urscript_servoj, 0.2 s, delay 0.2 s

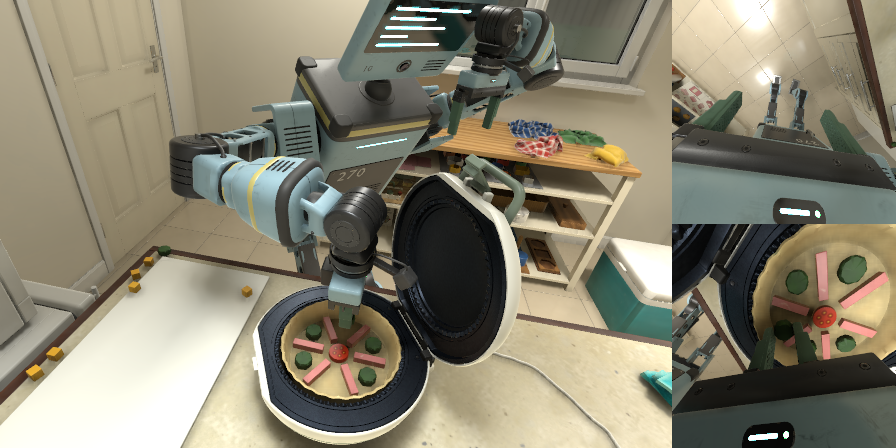R joints -44 127 76 86 -73 93 -14, 541 -348 94, -7 9 -99, 71 -70 -12, 26. L joints 157 29 -82 105 132 -105 84, 352 100 311, 0 0 -100, 0 -100 0, 110. Torso joints 392. Base. Camera 896 -635 571, -69 48 -55, 53 84 7
servoj([-0.7616, 2.2096, 1.3270, 1.5017, -1.2655, 1.6163, -0.2372]) # right
rq_move(194) # right
servoj([2.7477, 0.5093, -1.4295, 1.8326, 2.2992, -1.8310, 1.4677]) # left
rq_move(0) # left
set_torso([0.392])
set_base([0.000, 0.000, 0.0000])

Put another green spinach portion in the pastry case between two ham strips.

servoj([-0.8138, 2.2012, 1.3400, 1.5222, -1.2953, 1.5833, -0.2354]) # right
rq_move(197) # right
servoj([2.7450, 0.5099, -1.4309, 1.8351, 2.2979, -1.8288, 1.4677]) # left
set_torso([0.393])
set_base([0.000, 0.000, 0.0001])
